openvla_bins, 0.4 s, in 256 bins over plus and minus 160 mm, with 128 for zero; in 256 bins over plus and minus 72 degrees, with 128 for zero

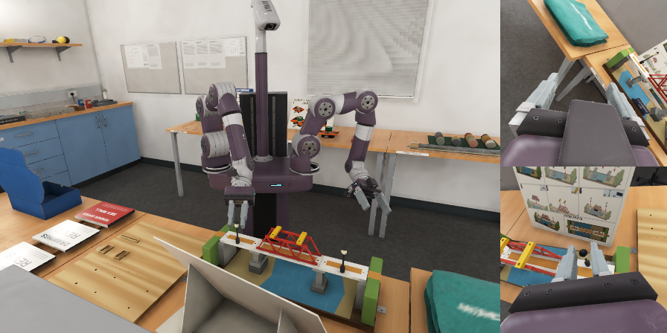R -42 177 932, -8 81 -57, -99 0 13, 27. L 466 154 1108, 12 69 -71, -91 -21 -36, 94. Base. Camera 651, -3 -94 -35

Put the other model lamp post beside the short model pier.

129 89 128 128 128 128 164 128 128 128 128 128 128 255 128 128 128
